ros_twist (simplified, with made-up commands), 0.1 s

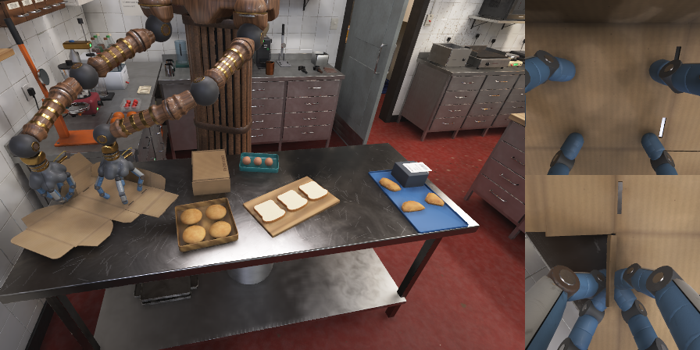R 823 -334 917, -20 -5 -98, 73 66 -18, 3, tips 0 -11 178, 12 1 178, 1 12 178, -11 0 178. L 705 -143 901, 0 0 -100, -66 75 0, 110, tips 0 65 178, 65 0 179, 0 -65 179, -65 0 179. Base. Camera 1481 673 1723, -78 -19 -59, -26 96 4

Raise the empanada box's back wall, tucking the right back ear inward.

right_twist: {linear: {x: -0.017, y: -0.001, z: 0.013}, angular: {x: 0.01, y: -0.20, z: 0.02}}
right_gripper: {position: 0.000}
right_thumb: {thumb_x: 0.000, thumb_y: 0.000, thumb_z: 0.000}
right_index: {index_x: 0.000, index_y: 0.000, index_z: 0.000}
right_middle: {middle_x: 0.000, middle_y: 0.000, middle_z: 0.000}
right_ring: {ring_x: 0.000, ring_y: 0.000, ring_z: 0.000}
left_twist: {linear: {x: 0.000, y: 0.000, z: 0.000}, angular: {x: 0.00, y: 0.00, z: 0.00}}
left_gripper: {position: 0.108}
left_thumb: {thumb_x: 0.000, thumb_y: 0.000, thumb_z: 0.000}
left_index: {index_x: 0.000, index_y: 0.000, index_z: 0.000}
left_middle: {middle_x: 0.000, middle_y: 0.000, middle_z: 0.000}
left_ring: {ring_x: 0.000, ring_y: 0.000, ring_z: 0.000}
cmd_vel: {linear: {x: 0.000, y: 0.000}, angular: {z: 0.00}}
